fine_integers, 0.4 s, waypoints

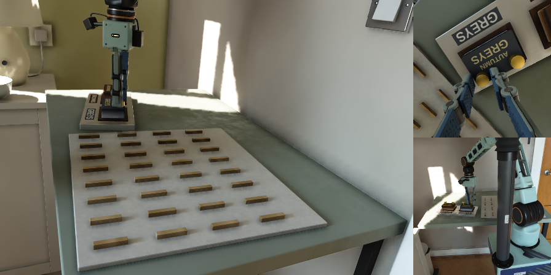R 449 227 75, -1 0 -100, 52 85 -1, 29. Base. Camera 195 -588 319, 50 78 -37, 86 -50 11
44868,22715,7451,-8507,-30177,58,2881,0,0,0

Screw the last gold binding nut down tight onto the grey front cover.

44806,22594,7375,4592,-31018,-24,1485,-33,-10,0
